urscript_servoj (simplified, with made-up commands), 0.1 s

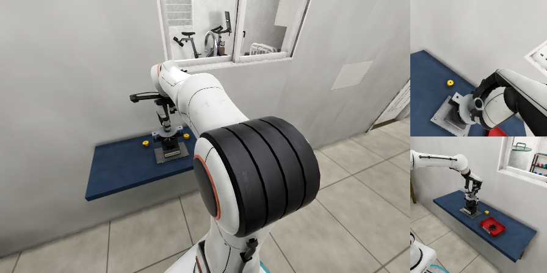R joints 16 -6 106 -14 49 -12, 591 -138 187, 0 -1 -100, 96 -30 1, 27, tips 21 41 176, 33 89 178, 8 90 177, -14 61 79, -31 59 72. Torso joints 336. Base. Camera 7 102 613, 60 -48 -64, -63 -78 0
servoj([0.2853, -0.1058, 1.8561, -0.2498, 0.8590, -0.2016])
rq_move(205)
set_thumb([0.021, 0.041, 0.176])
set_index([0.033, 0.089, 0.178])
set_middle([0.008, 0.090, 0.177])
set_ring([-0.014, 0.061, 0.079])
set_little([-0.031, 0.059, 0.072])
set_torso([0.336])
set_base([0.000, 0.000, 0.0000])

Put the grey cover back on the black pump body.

servoj([0.2854, -0.1029, 1.8732, -0.2401, 0.8363, -0.2008])
rq_move(233)
set_thumb([0.023, 0.057, 0.172])
set_index([0.032, 0.080, 0.175])
set_middle([0.009, 0.082, 0.174])
set_ring([-0.014, 0.062, 0.079])
set_base([0.000, 0.000, 0.0001])
